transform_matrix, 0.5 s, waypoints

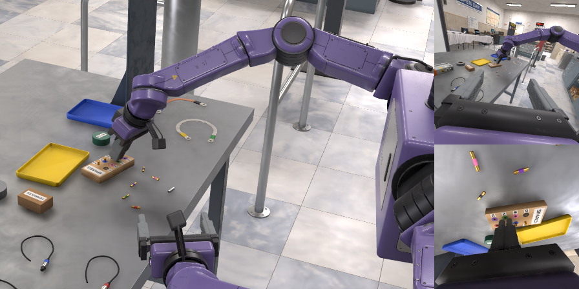R 721 -183 39, 39 -17 -90, 39 92 0, 4. L 481 279 197, 35 -93 -7, -93 -35 1, 94. Camera 285 1258 894, 12 -87 -48, -98 -18 9
right matrix: -0.832 0.390 0.395 0.721 0.350 0.921 -0.171 -0.183 -0.430 -0.004 -0.903 0.039; gripper: 0.004
left matrix: 0.031 -0.935 0.354 0.481 -0.062 -0.355 -0.933 0.279 0.998 0.007 -0.069 0.197; gripper: 0.094

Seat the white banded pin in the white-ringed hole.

right matrix: -0.833 0.391 0.392 0.723 0.352 0.920 -0.170 -0.189 -0.428 -0.003 -0.904 0.039; gripper: 0.000
left matrix: 0.031 -0.935 0.354 0.481 -0.063 -0.355 -0.933 0.279 0.998 0.007 -0.070 0.197
